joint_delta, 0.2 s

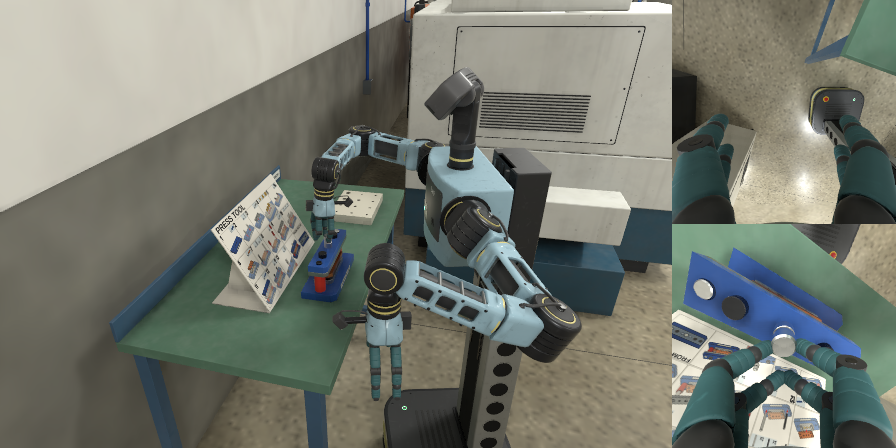R joints 93 45 -90 117 -92 89 148, 428 -125 1023, 10 2 -100, -24 97 0, 18, tips 17 -17 130, 19 17 130, -19 5 127, -19 -5 127. L joints 122 110 -99 119 -89 113 -79, 300 482 1080, 0 0 -100, 0 -100 0, 112, tips 19 66 131, 19 -66 131, -19 -66 131, -19 66 131. Torso joints 733. Base. Camera 379 1137 1738, 0 -88 -47, -100 1 -3

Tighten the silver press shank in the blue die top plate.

R501502501503501503514485t501511496i498483493m500489494r500510494 L500501501502500501501500 B500500500
